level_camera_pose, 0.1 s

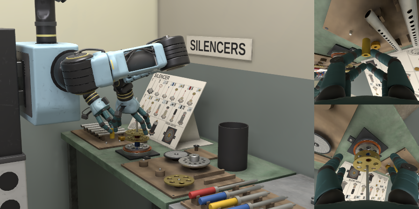R -94 394 1634, 14 92 37, -93 0 36, 105, tips 19 -61 131, 19 61 131, -19 61 131, -19 -61 131. L -178 436 1822, 62 77 -17, 25 0 97, 14, tips 19 14 131, 19 -17 131, -19 -7 128, -19 6 128. Base. Camera 502, 0 18 98, 100 0 0
R476598659514592537407500536105t500500500i500500500m500500500r500500500 L455609706562577483525500597014t500500500i500500500m500500500r500500500 B500500500

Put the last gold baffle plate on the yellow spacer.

R478595647513593535407500536106m500500501 L462596704561577481530500596000t500492497i500512496m500504498r500496498
